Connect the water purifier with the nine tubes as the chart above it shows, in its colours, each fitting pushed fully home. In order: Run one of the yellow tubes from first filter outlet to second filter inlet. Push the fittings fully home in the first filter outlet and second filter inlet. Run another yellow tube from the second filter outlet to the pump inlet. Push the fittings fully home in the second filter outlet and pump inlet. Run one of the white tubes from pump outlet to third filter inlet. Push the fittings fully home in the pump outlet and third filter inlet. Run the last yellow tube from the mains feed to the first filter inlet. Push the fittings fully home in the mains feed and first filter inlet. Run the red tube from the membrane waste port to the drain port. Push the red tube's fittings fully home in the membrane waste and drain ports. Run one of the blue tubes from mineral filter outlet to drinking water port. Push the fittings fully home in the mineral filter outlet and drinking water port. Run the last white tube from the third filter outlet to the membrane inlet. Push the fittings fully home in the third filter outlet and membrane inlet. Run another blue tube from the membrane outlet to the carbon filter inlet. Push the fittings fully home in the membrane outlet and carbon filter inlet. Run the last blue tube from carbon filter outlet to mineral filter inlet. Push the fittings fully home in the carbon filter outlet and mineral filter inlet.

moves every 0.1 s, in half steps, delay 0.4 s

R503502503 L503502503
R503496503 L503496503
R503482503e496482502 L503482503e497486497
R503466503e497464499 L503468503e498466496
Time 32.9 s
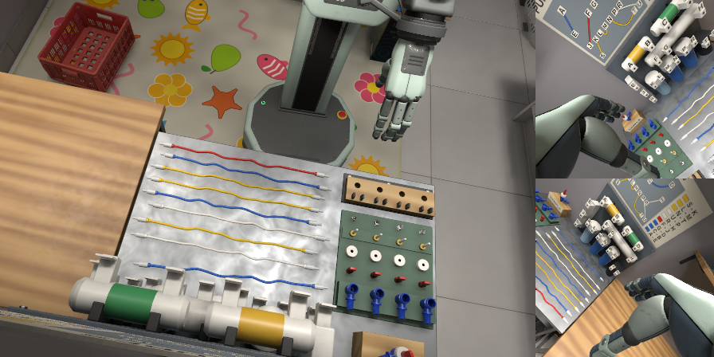C566 R462625394500600500487500401081t513490603i518589604m503590605r489590602e517587448 L557627335499600500512500599081t513510603i518411604m503411605r489410602e598599420

R503460503e498454496 L504460505e499456498
R503466503e497462499 L504466505e498464496
R503480503e497478499 L503480503e498480496
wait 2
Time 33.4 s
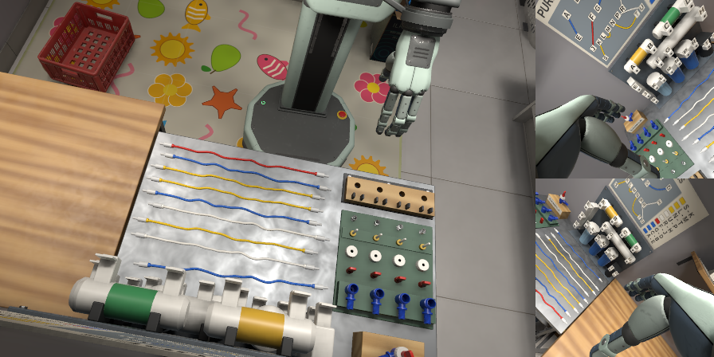C566 R462620394500600500487500401081t513490603i518589604m503590605r489590602e517583449 L557622334499600500512500599081t513510603i518411604m503411605r489410602e598596420

R503502501
hold
hold
B502497500
B507488498
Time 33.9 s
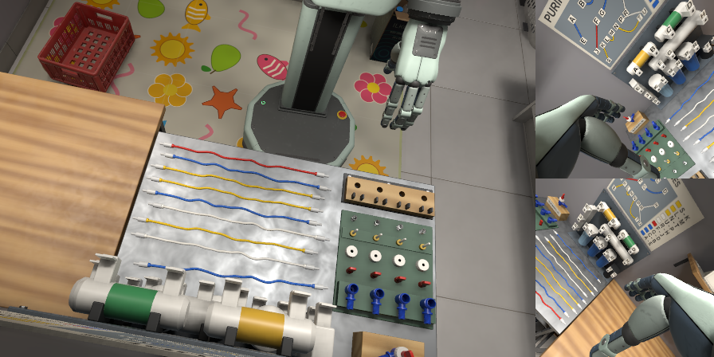C566 R462616394500600500487500401081t513490603i518589604m503590605r489590602e517578448 L557619334499600500512500599081t513510603i518411604m503411605r489410602e598590420

B514475496
B520464495
B525455494
B529448493
B531445492
B530446492
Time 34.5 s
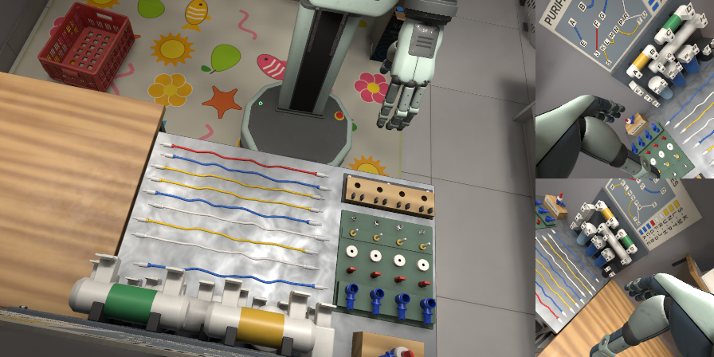C566 R459615393499600500487500401081t513490603i518589604m503590605r489590602e512578446 L554618333499600500512500599081t513510603i518411604m503411605r489410602e592590418

B528448493
B524455494
B520464495
B514475496
B506488498
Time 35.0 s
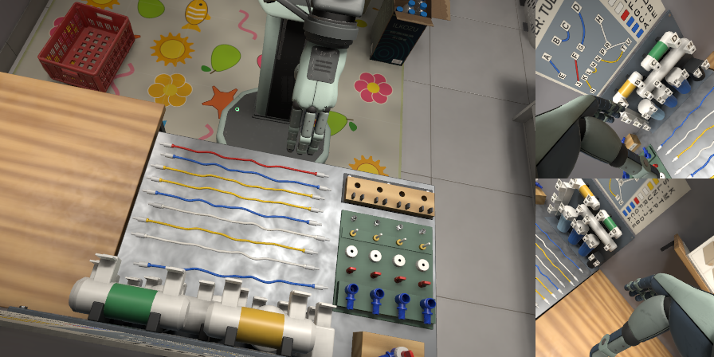C566 R425616383500600500484500401081t513490603i518589604m503590605r489590602e483578437 L519619321500600500515500599081t513510603i518411604m503411605r489410602e562590406

hold
hold
L513496522
L502510504
L498516492
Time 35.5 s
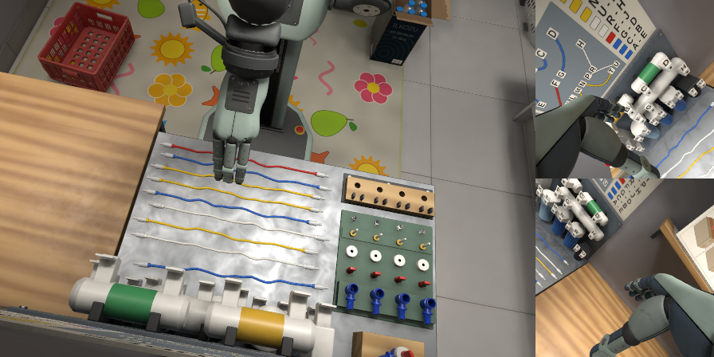C566 R406618375501600501483501401081t513490603i518589604m503590605r489590602e466577432 L498620311500600501516499599081t513510603i518411604m503411605r489410602e545588402

hold
hold
L508498512
hold
hold
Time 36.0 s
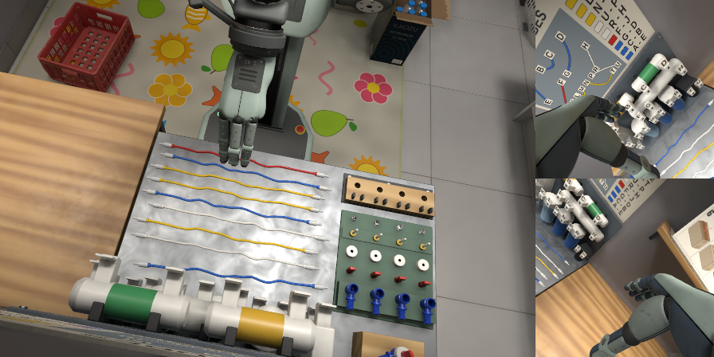C566 R407616379500600500483500402081t513490603i518589604m503590605r489590602e466577434 L499619316500600500517500599081t513510603i518411604m503411605r489410602e546587403

L506504504 E504498
R504504500 L507504505 E522487
E547473
E566462
E564463
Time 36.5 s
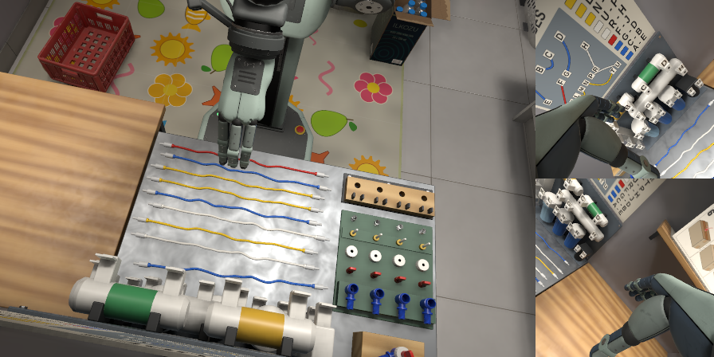C566 R407616379500600500483500402081t513490603i518589604m503590605r489590602e466577434 L499618316500600500517500599081t513510603i518411604m503411605r489410602e546587404

hold
hold
hold
hold
R503500504
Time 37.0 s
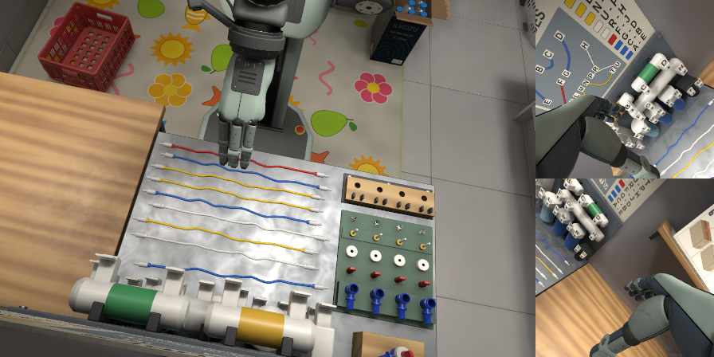C566 R407616379500600500483500402081t513490603i518589604m503590605r489590602e466577434 L500618316500600500517500599081t513510603i518411604m503411605r489410602e546587404

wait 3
Li499500500m500508500r500503501
Li497500500m500529494r500520500
Li496500500m501546476r501549484
Li496500500m502541464r502551462
Lm503523468r502532458
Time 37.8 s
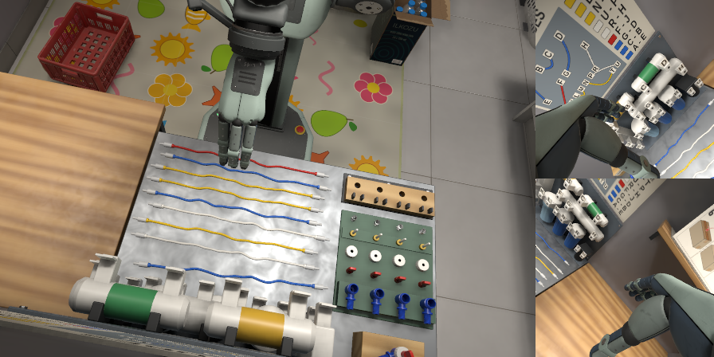C566 R407616379500600500483500402081t513490603i518589604m503590605r489590602e466577434 L500618316500600500517500599081t513510603i518411604m503411605r489410602e546587404

Lm502507483r501510472
Lm500502494
Lm500501495r500500495
Lm500500496r500499496
Ri499500500m500492500r500497501 Lm500500497
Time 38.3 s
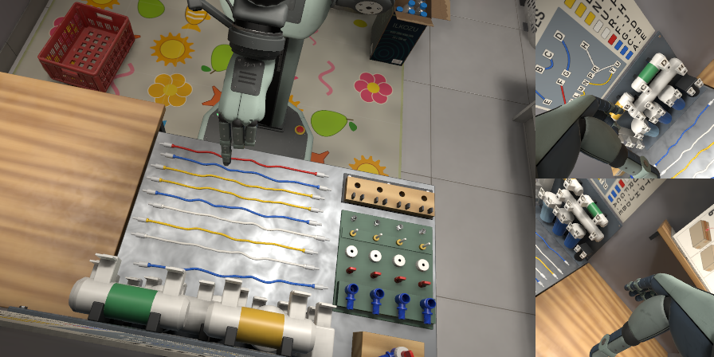C566 R407616379500600500483500402081t513490603i518589604m503590605r489590602e466577434 L500618316500600500517500599061t513510603i513412604m505462572r491466569e546587404

Ri497500500m500471494r500480500
Ri496500500m501454476r501451484
Ri496500500m502458464r502450462
Rm502477468r502468457
Rr501491473
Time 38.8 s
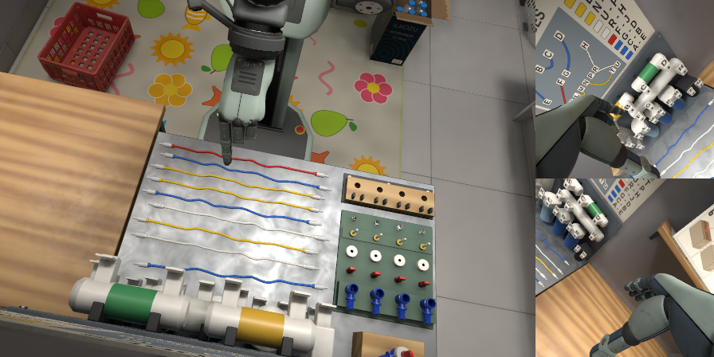C566 R407616379500600500483500402081t513490603i518589604m503588605r489589602e466577434 L500618316500600500517500599060t513511603i513412604m505463563r491466556e546587404

Rm500498493r501498490
Rm500500495r500500495
R503502504r500500496
R504506499r500501497
R506516489504498499500
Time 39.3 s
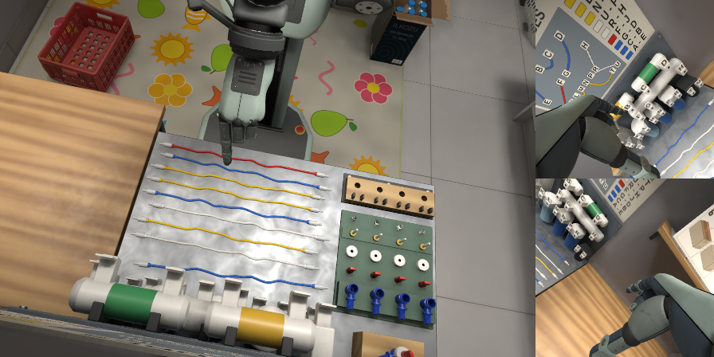C566 R407616379500600500483500402060t513489603i513588604m505537567r491534561e466577434 L500618316500600500517500599060t513511603i513412604m505464562r491466556e546587404

R512528474508494499500
R516542461514492498500
R520556450518490497500e478522439
R524572439520488497500e477528433
R533588432522486496500e475536423
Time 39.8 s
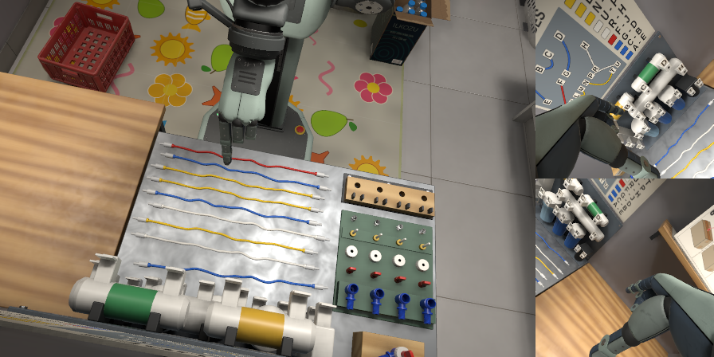C566 R407617378500600501483501401060t513489603i513588604m505537563r492534556e466577432 L500618316500600500517500599060t513511603i513412604m505464562r491466556e546587404

R543606428523484494500e473544413
R553622426525484492500e471554410
R561638427525486490500e468562408
R571652427522492488500e471570410
R578658430516500487500e474572415 L505502505
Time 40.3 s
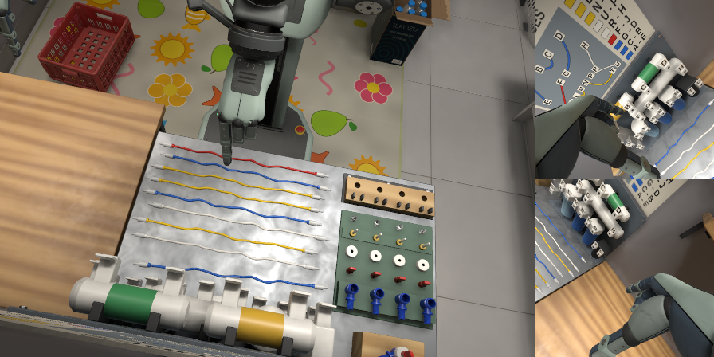C566 R413633363503599517493517402060t513489603i513588604m505537563r492534556e464582420 L500618316500600500517500599060t513511603i513412604m505464562r491466556e546587404

R579658438508510488500e477572425
R572650447503520493500e484568438
R560634460496526501500e487560449
R546616474493530507500e493550459
R533600488490530514500e498544466
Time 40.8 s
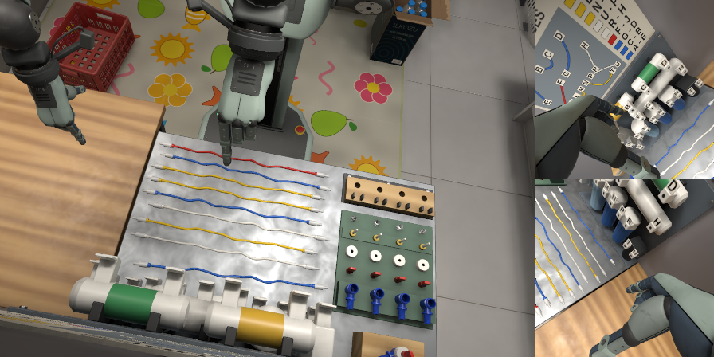C566 R428669343510592537505537407060t513489603i513588604m505537563r492534556e462594401 L499618316500600500517500599060t513511603i513412604m505464562r491466556e546587404

R523590502491528522500e501542469
R514580514492522526500e503540471
R512570524493518530500e508538472
R510558533493512534500e510536474
R509546539494506537500e512536476
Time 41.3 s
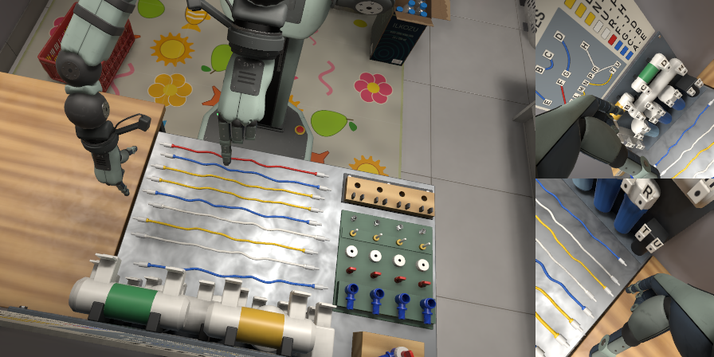C566 R442701333518592534487537408060t513489603i513588604m505537563r492534556e463603393 L499618316500600500517500599060t513511603i513412604m505464562r491466556e546586404

R507532539494500537500e510536476
R507522539494496537500e512534478
R506510537496490535500e513532480
R508502535495486533500e511530482
R509494529495484531500e507530483
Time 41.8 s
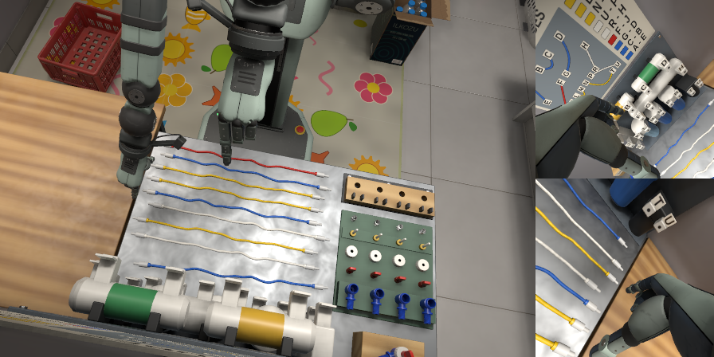C566 R445721338496596526463523410060t513489603i513588604m505537563r492534556e466607390 L499618316500600500517500599060t513511603i513412604m505464562r491466556e546587404

R510488525495484529500e508528485
R513484520494484525500e508524487
R515484516496484523500e506522487
R512486510497484519500e502520488
R512488508496486515500e500518490
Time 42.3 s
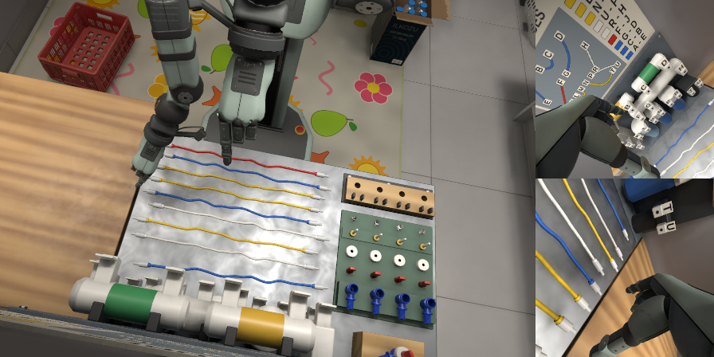C566 R446723346465592519467507406060t513489603i513588604m505537563r492534556e469611387 L500618316500600500517500599060t513511603i513412604m505464562r491466556e546587404

R511488506496490511500e499516492
R509492507497494509500e495514493
hold
hold
R501502506500500500500
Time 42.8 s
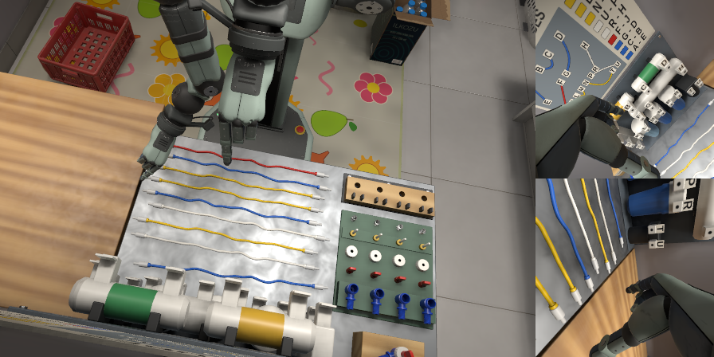C566 R448719349447584510480499402060t513489603i513588604m505537563r492534556e472613386 L500618316500600500517500599060t513511603i513412604m505464562r491466556e546586404

hold
hold
R503500504
Rt500501500i500498500 L507506505t500499500i500502500
R503502506t500504501i500495501 L513518508t500496501i500505501
R504504510t500507501i500493498 L520534513500500498500t500492501i500507498
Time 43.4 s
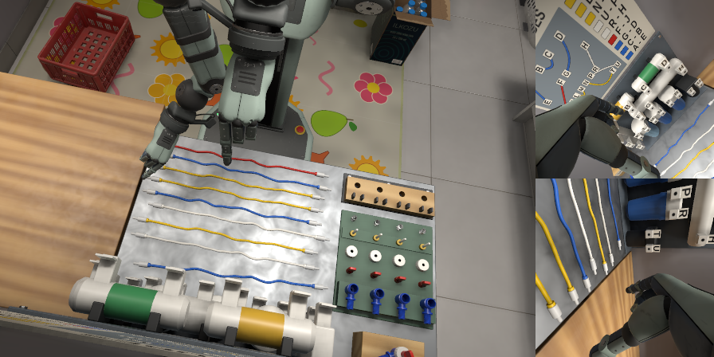C566 R449717349443582507484497401060t513489603i513588604m505537563r492534556e472613386 L500618316500600500517500599060t513511603i513412604m505464562r491466556e546587404

R504508513t500509498i500493493 L532558519497500494500t500491498i500507493
R505510517t500511492i500492489 L541578526496500490500t500489492i500508489
R505510519t500511488i500492487 L547590529498500486500t500489488i500508487
R505510517t500510489i500492492 L549594528497500484500t500490489i500508492
R503512516t501510493i501491496 L547594529496500487500t501490493i501509496
R502514514t501510497i501490499 L547596529498500486500t501490497i501510499
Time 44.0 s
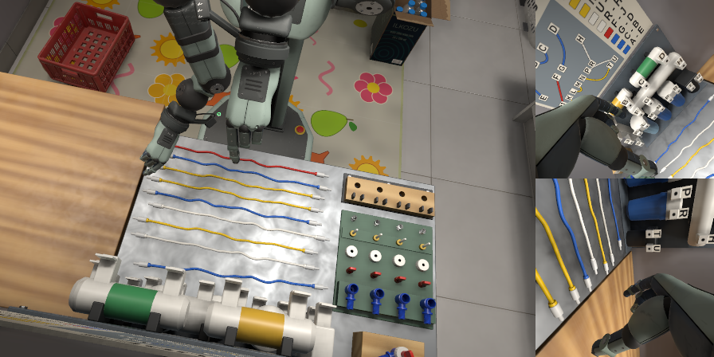C566 R449717350443582507484497401051t513495604i513579606m505537563r492534556e473614386 L502623317501600500517500599050t513505604i513421606m505464562r491466556e550584406

R504516512t501509499i502489500 L547594529497498484500t500491499i501511500
R504516512t501510499i501495500 L549592526497498484500t501491499i501505500
R504516510t500506500i500498500 L549592526497500484500i500502500e490522451
R504518510t499500499i500496498m500500499r500500499 L549592526498500486500t500500499i501504498m500500499r500500499e496526438
R504518510t499494500i500499500m500499500r500499500 L551594526496500487500t499506500i500501500m499500500r501500500e487532437
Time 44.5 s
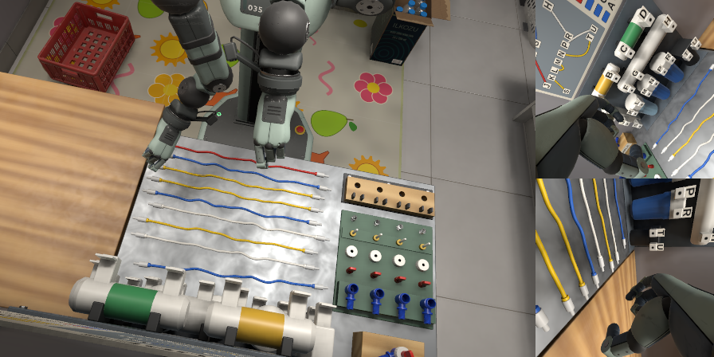C566 R449720353443582507484497401026t514512591i513565592m505537563r492534556e474616385 L514647323513599496517501599026t514488591i513435592m505464562r491466556e556582409

R504518510t500497500i500499500m501500500r500499500 L551594524495500485500t499503500i500501500m499500500
R502518510t501503500i500500501m500500501r500500501 L552592522497500484500t501497500i500500501m500500501
R501516508t501504500 L554590521497500484500t501496500
R503516508t500504500i500498500r500501500e484522490 L556590519497500484500t501496500r499500500e481558422
R504518510t501509497i502490496m500500498r500500498e478526489 L556590517498500486500t500492497i501509496m500500498r499500499e486566417
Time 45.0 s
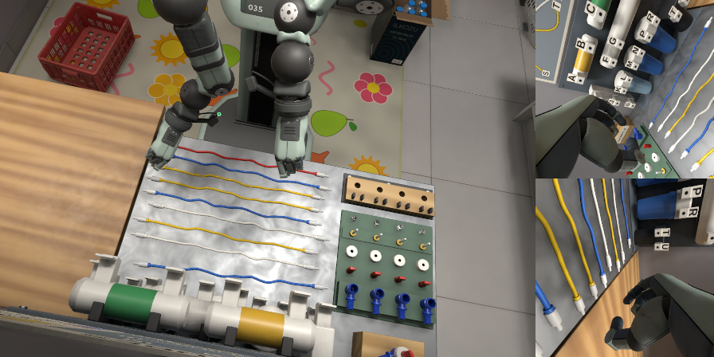C566 R450724354443582507484497401014t514520590i515556591m505537562r492534555e476620383 L528674329528596493516502599014t514480590i515445591m505464562r492466555e555584403

R503518508t500499500i499500500m500500499r500500499e474526488 L555590515498498486500t499500500i499500500m500500499r499500500e486576417
R503518508t500499501i499503501e474526490 L554590517495498485500t500500501i500498501e484586417
R504518510i499505502m500500501r500500501 L548594518495500485500m500500501e486598417
R502518510 L542598519496500487500t500501501e489610423
R502516510 L532600523496500487500e494620428
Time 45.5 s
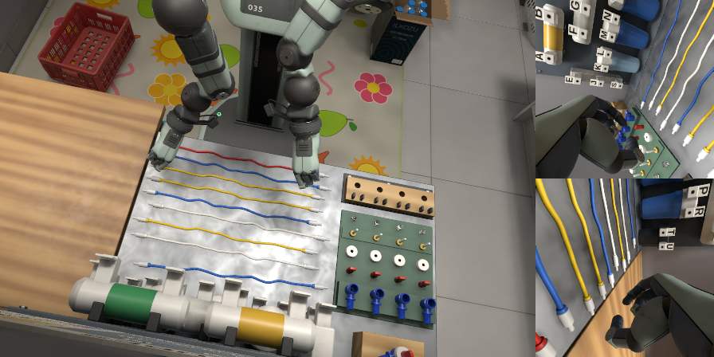C566 R450729356443582507484497401008t514524590i515553591m505536562r492534555e476625381 L543697333541591491517502599009t515476590i515446591m505464562r492466555e549594390

R504516510 L522598525498500488500e500626439
R503514508 L512582524499500492500r501500500e509604454
R503510508 L507558519e506574475
L502530514e508536487
R501502506
